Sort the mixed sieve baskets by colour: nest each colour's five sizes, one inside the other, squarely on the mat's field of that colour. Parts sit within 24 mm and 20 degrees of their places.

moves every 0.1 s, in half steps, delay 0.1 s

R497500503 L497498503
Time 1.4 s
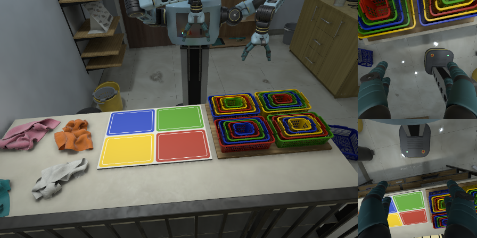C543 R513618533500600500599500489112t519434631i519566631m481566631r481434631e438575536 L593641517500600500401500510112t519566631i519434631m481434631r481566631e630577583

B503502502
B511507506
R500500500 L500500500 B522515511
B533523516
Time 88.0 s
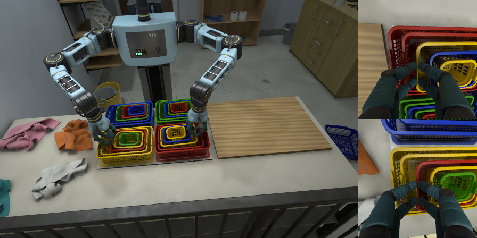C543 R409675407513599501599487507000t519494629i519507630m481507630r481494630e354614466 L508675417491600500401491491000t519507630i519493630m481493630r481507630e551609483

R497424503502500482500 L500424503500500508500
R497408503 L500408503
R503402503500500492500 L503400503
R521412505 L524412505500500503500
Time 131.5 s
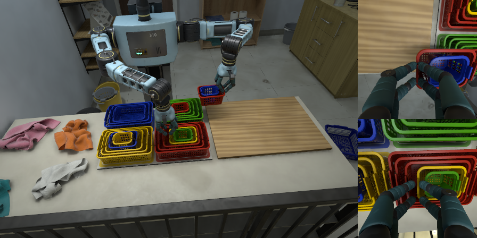C543 R476669413505600501600495507006t519489631i519511631m481511631r481489631e414611461 L543653465493600500401493492000t519506630i519493631m481492630r481506630e575609536

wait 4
R498498504
hold
hold
R497514506
R497526506499502499500
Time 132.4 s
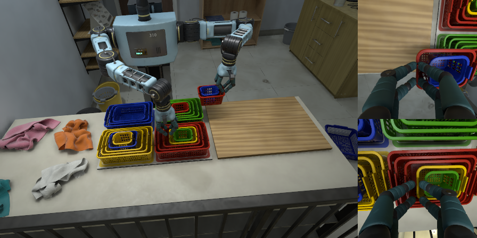C543 R477669413505600500600495507006t519489631i519511631m481511631r481489631e414611461 L543653465493600500401493492000t519506630i519493631m481492630r481506630e575609536

R501530504
R507522504
R503516503
R497514503
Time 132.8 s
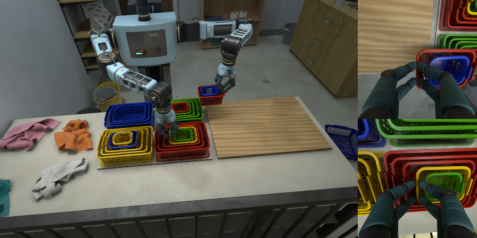C543 R477673413505600500600495506006t519489631i519511631m481511631r481489631e414613462 L543653465493600500401493492000t519506630i519493631m481492630r481506630e575609536

R493516504
R494516503
R494512503
R497506503
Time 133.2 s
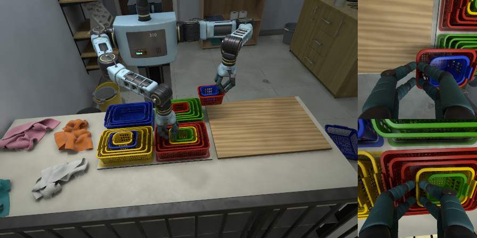C543 R477676413505600500600495506006t519489631i519511631m481511631r481489631e414615462 L543653465493600500401493492000t519506630i519493631m481492630r481506630e575609536

hold
hold
Rt500505500i500496500m500496500r500505500
hold
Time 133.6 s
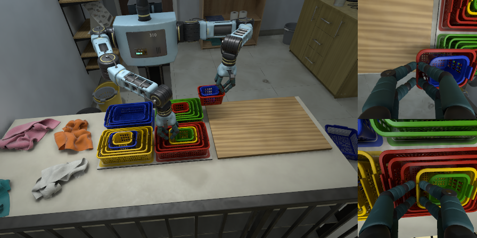C543 R477677413505600500600495506006t519489631i519511631m481511631r481489631e414615462 L543653465493600500401493492000t519506630i519493631m481492630r481506630e575609536

Rt500505500r500505500
Rt500504498i500495498m500495498r500506497
Rt500512493i500482490m500482490r500519489
Rt500519488i500470481m500470481r500529480
R497494503t500521487i500467477m500467477r500532477
R497486503500500497500r500531478
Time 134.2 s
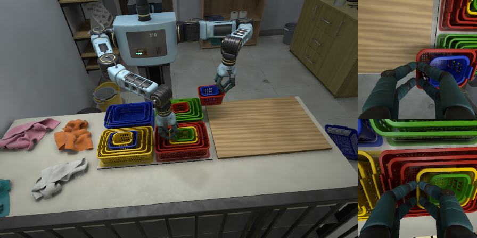C543 R477677413505600500600495506000t519494630i519508630m481508630r481494630e414615462 L543653465493600500401493492000t519506630i519493631m481492630r481506630e575609536

R497474503500500494500e492484494
R496464501502500493500e485478495
R494448503500500492500
R494432503
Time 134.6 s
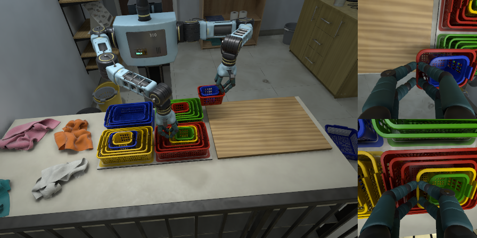C543 R477673413508600500600492506000t519494630i519508630m481508630r481494630e412612461 L543653465493600500401493492000t519506630i519493631m481492630r481506630e575609536

R496416504500500494500
R497402503
R483408502 L489498491
R460426502 L474498472
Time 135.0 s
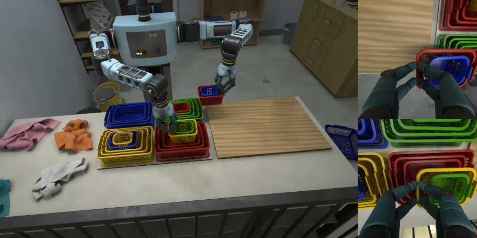C543 R477663413510599500599490506000t519494630i519508630m481508630r481494630e410608460 L543653465493600500401493492000t519506630i519493631m481492630r481506630e575609536

R429452498 L452498446
R397472492e399484483 L433496423e486472401
R376486490500498500500 L421496407
R363492491 L414496400
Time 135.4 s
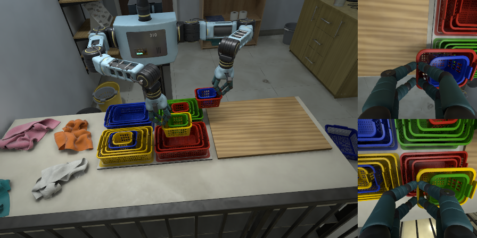C543 R469653413511599500599489506000t519494630i519508630m481508630r481494630e401604458 L538653459493600500401493492000t519506630i519493631m481492630r481506630e575607527

R360496494 L413498398499500501500
R360498494t500519489r500530479 L411498397
R360500491503498500500e393504515 L411498397
R360500491e397502522 L411498397
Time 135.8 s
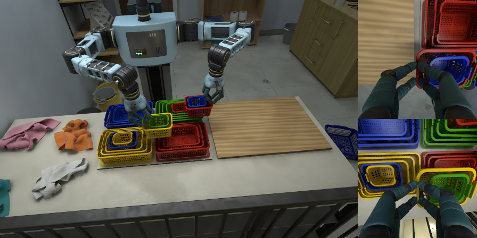C543 R448652411511599499599489506000t519494630i519508630m481508630r481494630e381603457 L525652443493600501401493492000t519506630i519493631m481492630r481506630e569602508

R359500490e404502527 L411500397
R359500493500498500500e404504532 L411504397
R371500494e418504533 L418508407
R394500495 L432512424
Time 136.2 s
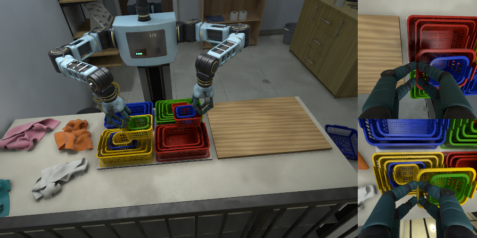C543 R427652409511599500599489507000t519494630i519508630m481508630r481494630e365604461 L512653426492600501401493492000t519506630i519493631m481492630r481506630e558600491

R427500498 L452514449
R459498500 Lt500481489i500534473m500532477
hold
L499500499
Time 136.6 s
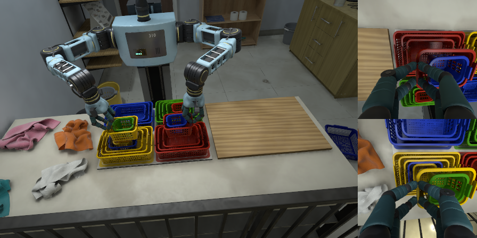C543 R413652408511599500599489508000t519494630i519508630m481508630r481494630e356604465 L503655416493600500401493492000t519507630i519493630m481493630r481506630e548601481

Li500533474
hold
hold
hold
hold
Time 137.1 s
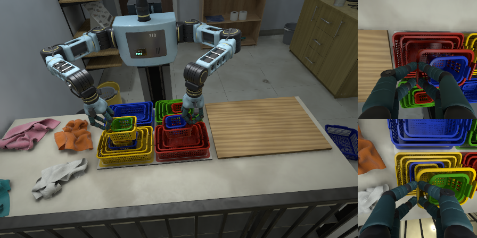C543 R413652408511599500599489508000t519494630i519508630m481508630r481494630e356604465 L503655415492600500401492492000t519507630i519493630m481493630r481506630e548601481

hold
R503498503 L503498503
hold
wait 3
R470498500 L503524503503496506500
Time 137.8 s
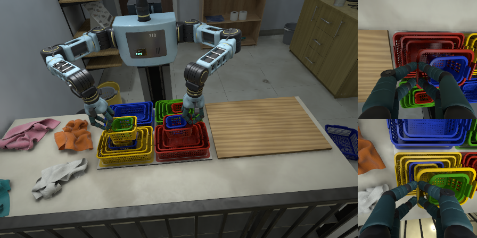C543 R413652408511599500599489508000t519494630i519508630m481508630r481494630e356604465 L503655415492600500401492492000t519507630i519493630m481493630r481506630e548601481

R439498497t500518490i500467476m500468477 L504552502504494510500
R400498495 L504578502i500533475
R373500493499500501500 L501588501
R356500492e445500538 L500586503499498499500e495526491
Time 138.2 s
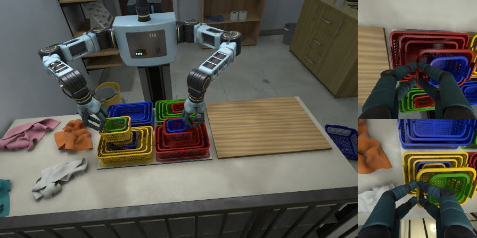C543 R404652407511599500599489508000t519494630i519508630m481508630r481494630e352605467 L504663415488599501401489490000t519507630i519493630m481493630r481506630e549604481

R350498492 L498574504500500494500e490520493
R350498492500500503500 L498558504499500490500
R353498492 L500544503499500490500t500485492i500526483m500525485r500476485
R374500494 L499526501500500492500t500495498i500510496m500509496r500491496
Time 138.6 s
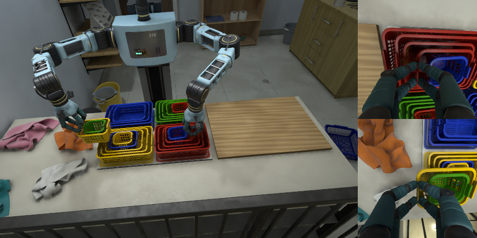C543 R381652406510599500599490508000t519494630i519508630m481508630r481494630e343605474 L504674415491600501401492489000t519507630i519493630m481493630r481506630e548608480

R401500497 Lt500501500i500499500m500499500r500501500
R439498499499500501500 Lt500503500i500497500m500497500r500503500
L503500503499500499500t500505500i500496500m500495500r500505500
R490498501 L506494503500500492500i500497499
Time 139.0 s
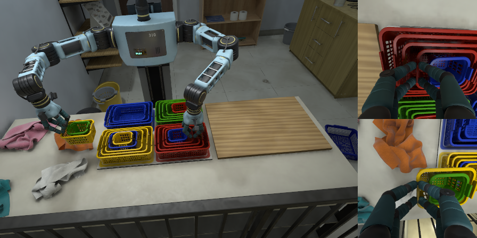C543 R365653405510600500599490508000t519494630i519508630m481508630r481494630e339606478 L504677415494600502401495489004t519510631i519490631m481489630r481510631e546609479

L507486502501500483500m500498500r500504500
R500498503499500501500 L510482502501500475500t500502500i500497500m500499500r500503500
L514482503502500470500m500499500
R500498503 L521486505502500476500
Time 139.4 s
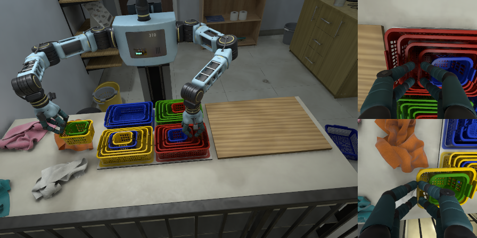C543 R365653405509600499599491508000t519494630i519508630m481508630r481494630e339606478 L505675415503600502401503489010t519514631i519487630m481487631r481513631e545607478

L524488505
L523472504500500500500
L511456503500500511500
L482456501498500516500t500494498i500509497m500509497r500490496
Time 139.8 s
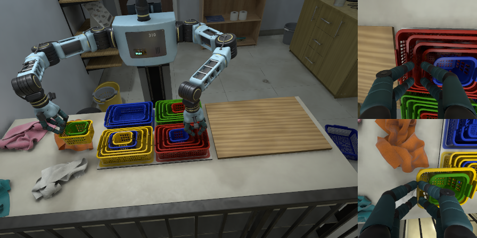C543 R365653405509600499599491508000t519494630i519508630m481508630r481494630e338606479 L508672416510599503401510489011t519514631i519486631m481486631r481514631e544605478

L445468500t500498500i500502500m500502500r500498500
L410484497498500507500t500495498i500508497m500508497r500491497
L380492495498502507500t500502501i500497501m500497501r500503501
Rm500467476 L366496494498502507500t500496499i500506498m500506498r500494498
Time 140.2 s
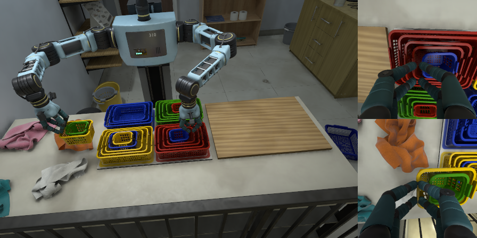C543 R365653405509600499599491508000t519494630i519508630m481508630r481494630e338606479 L500667415504600502401504490002t519510629i519492629m481492629r481508629e543604477

L357498494498502507500t500503502i500496502m500496502r500504502
L357498494498502507500t500498499i500504499m500504499r500496499
L356498495498500507500t500502501i500496502m500496502r500504502
L356498495497500508500
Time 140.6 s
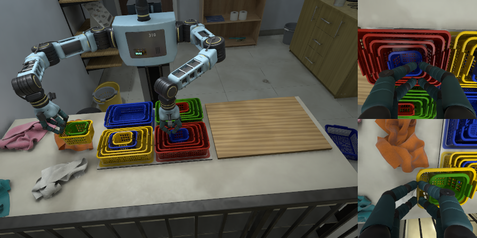C543 R365653405509600499599491508000t519494630i519508630m481508630r481494630e338606479 L478667413501600502400501491002t519510630i519492629m481492629r481508629e530605471

L356500495497500508500
L356502495497502508500
L361504495
L381508496497502506500
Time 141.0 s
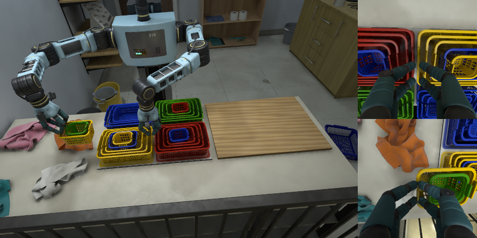C543 R365653405509600499599491508000t519494630i519508630m481508630r481494630e338606479 L455667412497600501400497491006t519511631i519489631m481489631r481511631e513606467

L408510498
L443510501
L474506502498500504500
hold
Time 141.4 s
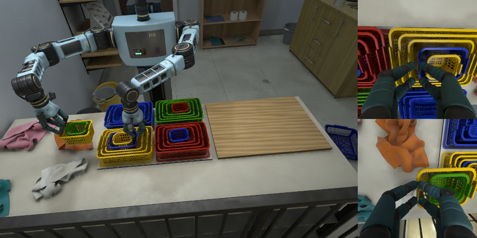C543 R365653405509600499599491508000t519494630i519508630m481508630r481494630e338606479 L441669411496600500400496492006t519511631i519489631m481489631r481511631e497609467

L500498503
hold
hold
Rt500517491r500530480
hold
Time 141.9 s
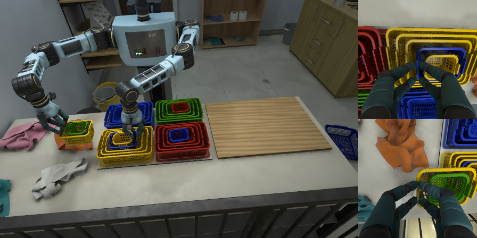C543 R365653405509600499599491508000t519494630i519508630m481508630r481494630e338606479 L440669411494600500401494491006t519511631i519489631m481489631r481511631e496609467

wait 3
L503500503
R504496502 L504500502
hold
hold
L504498504
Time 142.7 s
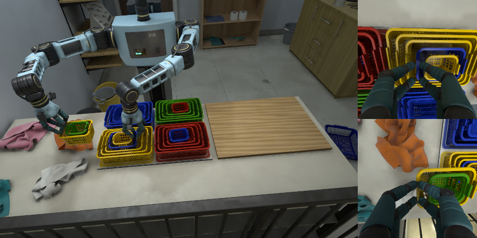C543 R365653404509600499599491508000t519494630i519507630m481508630r481494630e339606478 L440669411494600500401494491006t519511631i519489631m481489631r481511631e496609467

hold
hold
hold
L501514504499500499500
L500528506
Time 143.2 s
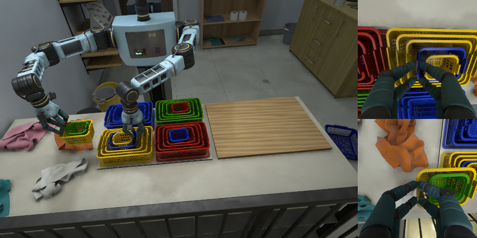C543 R365653404509600499599491508000t519494630i519507630m481508630r481494630e339606478 L441669411494600500401494491006t519511631i519489631m481489631r481511631e497609467

L496530507
L494522505
L498516504
L504514504
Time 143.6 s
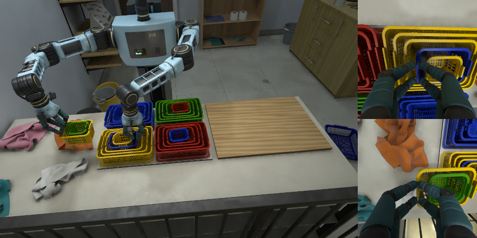C543 R365653404509600499599491508000t519494630i519507630m481508630r481494630e339606478 L440673412495600500400495492006t519511631i519489631m481489631r481511631e496611467

L504516504
L503516503
hold
L500506503
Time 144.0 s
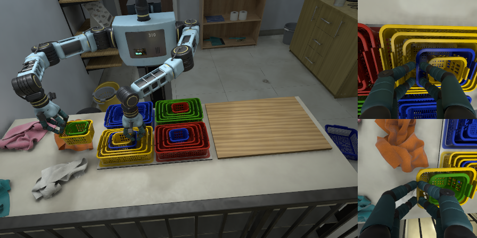C543 R365653404509600499599491508000t519494630i519507630m481508630r481494630e339606478 L440676412495600500400495491006t519511631i519489631m481489631r481511631e495612467

L501502504
hold
Lt500496500i500505500m500505500r500495500
hold
